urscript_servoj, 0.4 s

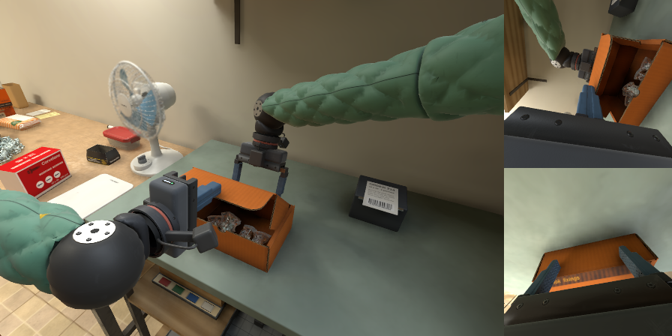R joints 73 7 -105 65 98 -78 56, 768 124 64, -34 0 -94, 1 -100 0, 110. L joints 28 45 -79 128 -46 -80 0, 590 121 188, 99 1 -17, -17 0 -99, 0. Torso joints 900. Base. Camera 307 -101 452, 76 39 -52, 47 -88 3
servoj([1.2711, 0.1169, -1.8303, 1.1366, 1.7180, -1.3561, 0.9852]) # right
rq_move(0) # right
servoj([0.4829, 0.7913, -1.3837, 2.2400, -0.8001, -1.4011, 0.0011]) # left
rq_move(255) # left
set_torso([0.900])
set_base([0.000, 0.000, 0.0000])

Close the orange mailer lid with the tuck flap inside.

servoj([1.2706, 0.1163, -1.8303, 1.1349, 1.7182, -1.3562, 0.9841]) # right
servoj([0.4479, 0.7823, -1.4022, 2.1927, -0.8527, -1.3852, 0.0458]) # left
set_base([0.000, 0.000, -0.0002])
